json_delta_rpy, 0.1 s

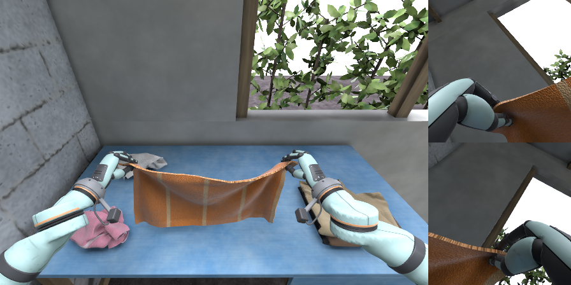R 536 -195 1131, 77 34 -54, 58 0 82, 0, tips 14 37 103, 17 46 105, 1 45 105. L 535 222 1131, 77 -34 -54, -58 0 -82, 0, tips 13 -33 105, 18 -42 106, 2 -44 107. Base. Head 0 32. Camera 103 0 1490, 83 0 -56, 0 -100 0

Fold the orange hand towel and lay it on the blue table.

{"right": {"position": {"x": 0.9, "y": 0.0, "z": -0.4}}, "left": {"position": {"x": 0.9, "y": 0.0, "z": -0.4}}, "base": {"forward": -2.7, "left": 0.0, "turn_left": 0.0}}
